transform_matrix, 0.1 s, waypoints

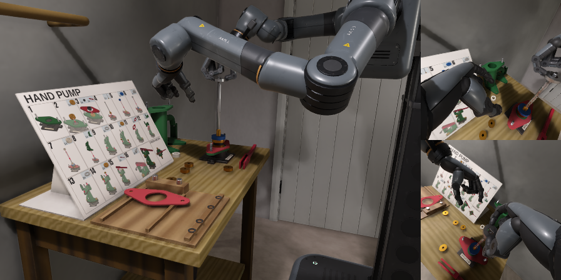R 482 149 248, -11 19 -98, 95 32 -4, 17, tips 17 23 108, 26 68 109, 6 44 67, -13 41 60. L 544 283 210, -19 -61 -77, -96 29 0, 37, tips 16 -10 123, 27 -82 125, 6 -44 75, -13 -40 67. Base. Camera 98 1086 326, 39 -88 -26, -91 -41 1
right matrix: -0.304 0.947 -0.105 0.482 0.929 0.319 0.186 0.149 0.209 -0.041 -0.977 0.248; gripper: 0.017; thumb: 0.017 0.023 0.108; index: 0.026 0.068 0.109; middle: 0.006 0.044 0.067; ring: -0.013 0.041 0.060
left matrix: -0.227 -0.956 -0.187 0.544 -0.732 0.294 -0.614 0.283 0.642 -0.003 -0.767 0.210; gripper: 0.037; thumb: 0.016 -0.010 0.123; index: 0.027 -0.082 0.125; middle: 0.006 -0.044 0.075; ring: -0.013 -0.040 0.067
base: 0.000 0.000 0.000

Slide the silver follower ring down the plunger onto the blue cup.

right matrix: -0.304 0.947 -0.107 0.482 0.929 0.319 0.185 0.149 0.210 -0.043 -0.977 0.231; gripper: 0.014; thumb: 0.018 0.024 0.107; index: 0.026 0.065 0.108; ring: -0.014 0.042 0.059
left matrix: -0.228 -0.956 -0.186 0.544 -0.732 0.294 -0.614 0.283 0.642 -0.004 -0.767 0.210; thumb: 0.017 -0.010 0.123
